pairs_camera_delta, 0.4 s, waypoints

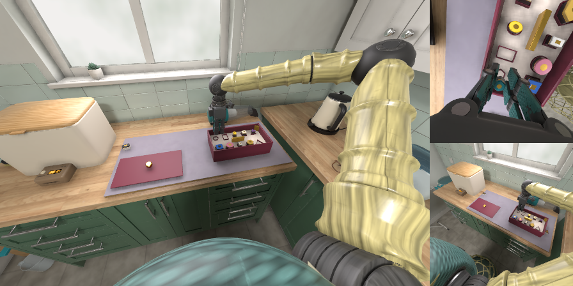R 19 -71 769, 0 74 67, 22 65 -72, 21. Base. Head -20 42. Camera 583, 0 -74 -67

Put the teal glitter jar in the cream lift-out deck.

position x=+0 y=+22 z=+22 rotation rx=+0.0 ry=-0.3 rz=-0.1 grip=-10 | base forward=+0 left=+0 turn_left=+0.0
